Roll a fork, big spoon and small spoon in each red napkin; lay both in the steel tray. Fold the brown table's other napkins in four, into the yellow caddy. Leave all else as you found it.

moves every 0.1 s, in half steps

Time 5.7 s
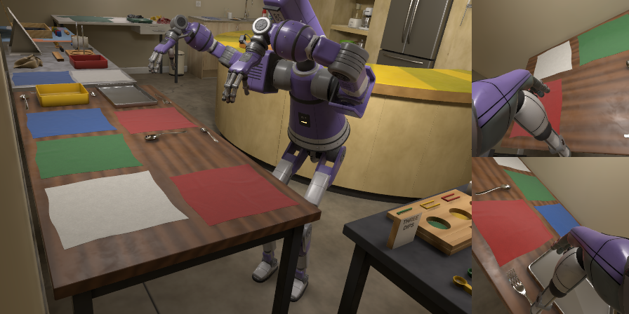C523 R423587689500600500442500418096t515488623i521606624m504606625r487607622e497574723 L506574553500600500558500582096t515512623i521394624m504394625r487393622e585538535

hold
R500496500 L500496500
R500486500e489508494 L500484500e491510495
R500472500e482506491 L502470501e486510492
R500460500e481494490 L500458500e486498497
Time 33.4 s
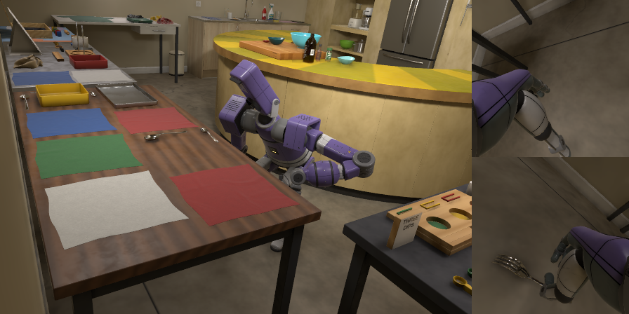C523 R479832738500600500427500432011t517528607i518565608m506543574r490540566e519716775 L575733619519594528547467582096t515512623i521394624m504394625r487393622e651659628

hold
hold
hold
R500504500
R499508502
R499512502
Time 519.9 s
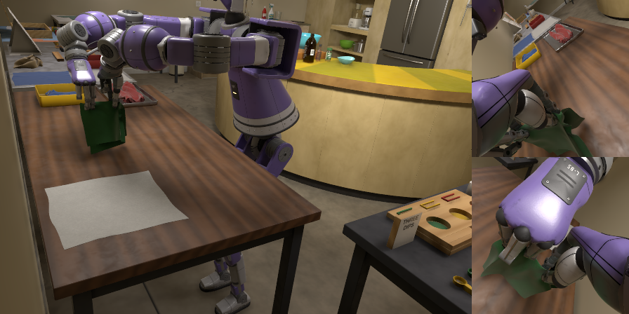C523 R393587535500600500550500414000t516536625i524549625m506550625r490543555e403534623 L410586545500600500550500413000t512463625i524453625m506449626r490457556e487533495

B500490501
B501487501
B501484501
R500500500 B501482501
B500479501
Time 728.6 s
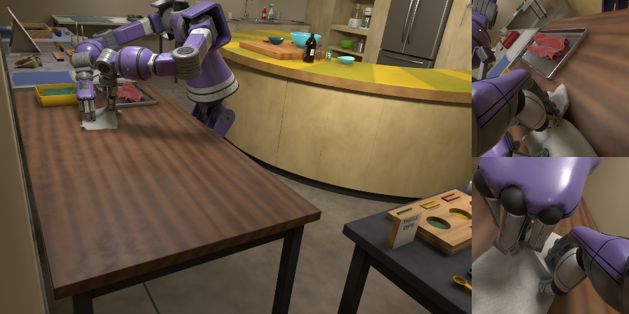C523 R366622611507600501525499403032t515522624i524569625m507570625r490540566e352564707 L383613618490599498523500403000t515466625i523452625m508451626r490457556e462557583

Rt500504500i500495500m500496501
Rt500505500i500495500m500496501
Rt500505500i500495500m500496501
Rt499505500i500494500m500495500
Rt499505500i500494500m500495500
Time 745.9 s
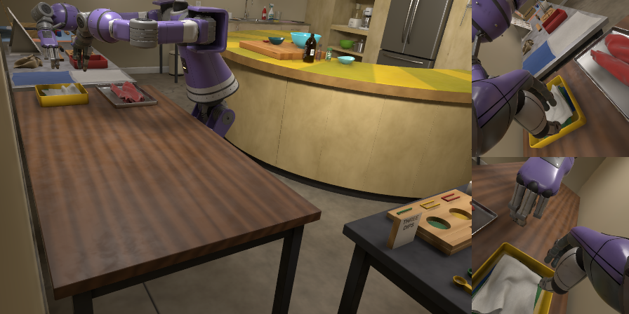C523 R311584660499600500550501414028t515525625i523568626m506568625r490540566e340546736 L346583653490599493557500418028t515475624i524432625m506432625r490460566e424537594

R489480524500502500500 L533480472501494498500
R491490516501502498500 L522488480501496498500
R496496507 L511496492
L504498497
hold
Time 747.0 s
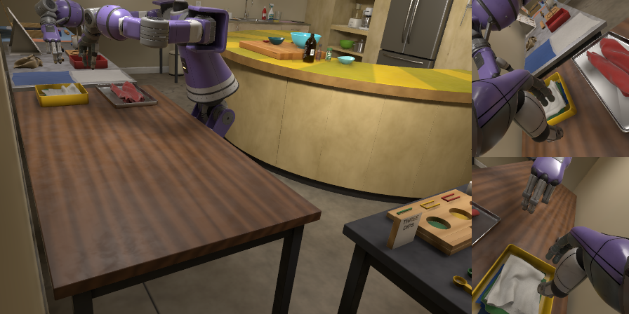C523 R313580667500600501546501411051t515514625i523580626m506580626r490540566e340545745 L356579645493600494562500422054t515487624i524418625m506418626r490460566e434535588

R531486530500510500500t500482500i500517500m500517500 L544488469503490499500t500518500i500483500m500483500
R531488530500510500500t500486499i500513499m500513499 L547490468504490497500
R533486531498510499500 L547488468502492496500
R533486531499512497500m500503500 L547488468502492496500
R531486530501510498500t500498500 L544488469501492498500
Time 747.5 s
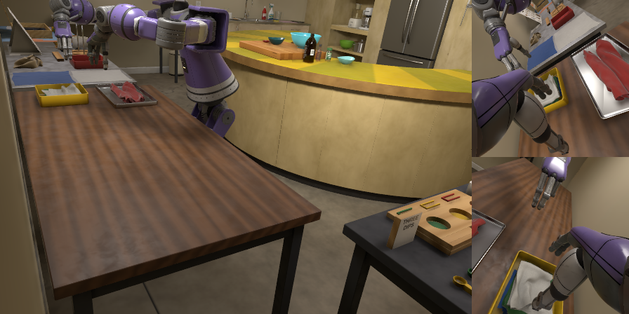C523 R322576675500600500536500407088t515495624i523599625m506599625r490540566e342544760 L369576637495600496569501427089t515505624i524401625m506401626r490460566e449534582

R532486529500510500500 L544490469501490498500e553488490
R532486529500510500500 L544490469502490496500
R531486530500510500500 L546488470502492496500
R531486530501510498500 L544488469502492496500
R533486531501510498500e519486544 L545488467502490496500
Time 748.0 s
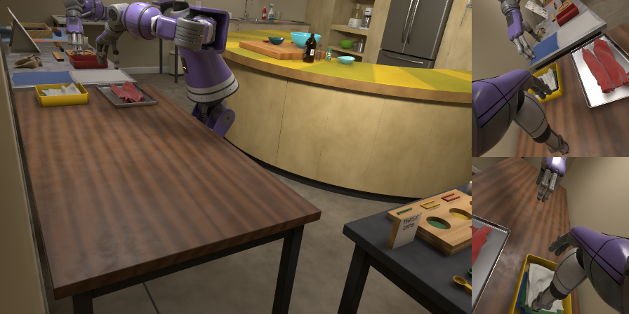C523 R330572684499600501527501404090t515494624i523599625m506599625r490540566e346543772 L381573629497600497575500433089t515505624i524401625m506401626r490460566e465533580

R534486530501510498500 L545490467502490496500
R532486529500510500500 L547490468504492497500
R531486530500510500500 L547490468504492497500
R533486531498510499500 L547488468501490498500
R531486530498510499500 L544488469501490498500
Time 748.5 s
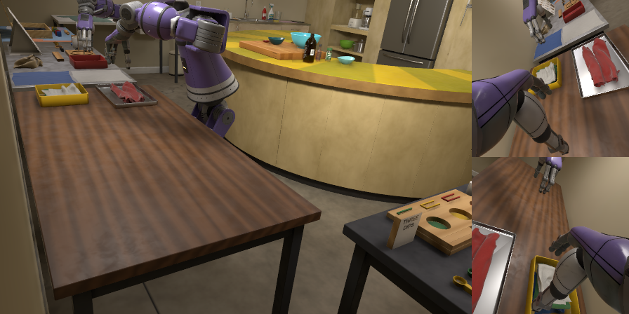C523 R339568692499600500518500402090t515494624i523599625m506599625r490540566e352540783 L393570620498600499580501440089t515505624i524401625m506401626r490460566e481533581

R531488530501510498500 L544488469502492496500
R524490522501508498500 L534492475502494496500
R515492515500506500500 L522496485501496498500
L510498494
R502500501
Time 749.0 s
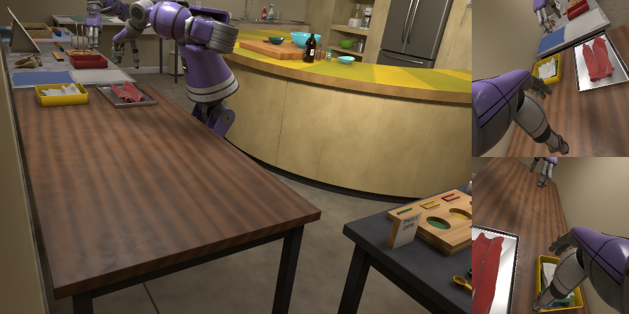C523 R345566697499600500511500401090t515494624i523599625m506599625r490540566e357538789 L401568615500600500583500445089t515505624i524401625m506401626r490460566e491534583

L498500499
R500500500
hold
hold
hold
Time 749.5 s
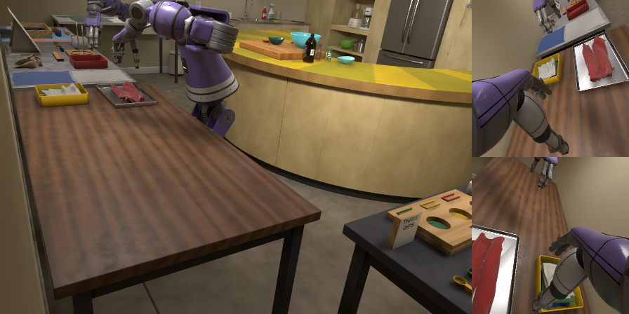C523 R345566697500600500511500401090t515494624i523599625m506599625r490540566e357538789 L401568615500600500583500444089t515505624i524401625m506401626r490460566e490534583

hold
hold
hold
hold
hold
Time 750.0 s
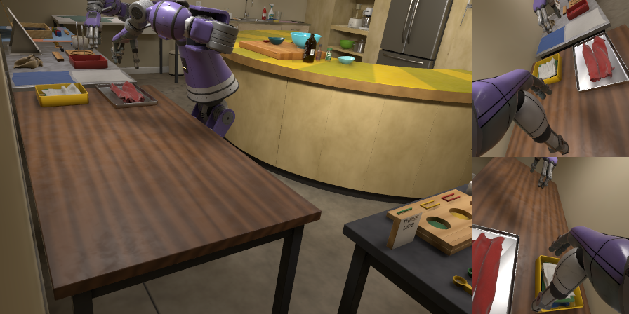C523 R345566697500600500511500401090t515494624i523599625m506599625r490540566e357538789 L401568615500600500583500444089t515505624i524401625m506401626r490460566e490534583

done
